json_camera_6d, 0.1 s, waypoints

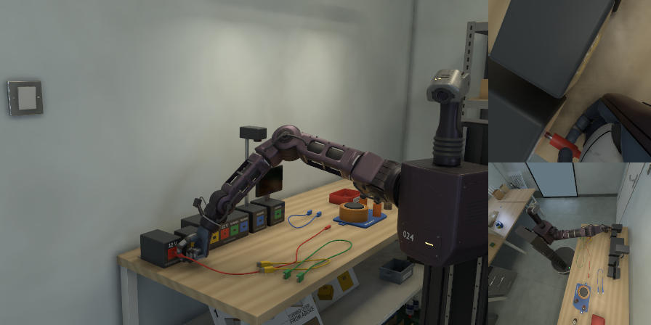R -190 272 1383, -80 43 -41, 21 85 48, 1, tips 15 29 90, 15 47 92, 5 38 53, -9 36 47, -19 35 43. Base. Camera 574, 1 -98 -20
{"arm": {"position": [-0.190, 0.272, 1.383], "rotation": [-0.555, -0.296, 0.777, 0.215, 0.852, 0.477], "gripper": 0.001, "thumb": [0.015, 0.029, 0.090], "index": [0.015, 0.047, 0.092], "middle": [0.005, 0.038, 0.053], "ring": [-0.009, 0.036, 0.047], "little": [-0.019, 0.035, 0.043]}, "base": [0.000, 0.000, 0.000]}

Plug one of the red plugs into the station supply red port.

{"arm": {"position": [-0.192, 0.270, 1.384], "rotation": [-0.555, -0.297, 0.777, 0.214, 0.852, 0.478], "gripper": 0.000, "thumb": [0.017, 0.039, 0.086], "index": [0.017, 0.038, 0.086], "middle": [0.005, 0.037, 0.053], "ring": [-0.008, 0.035, 0.047], "little": [-0.018, 0.035, 0.043]}, "base": [0.000, 0.000, -0.001]}
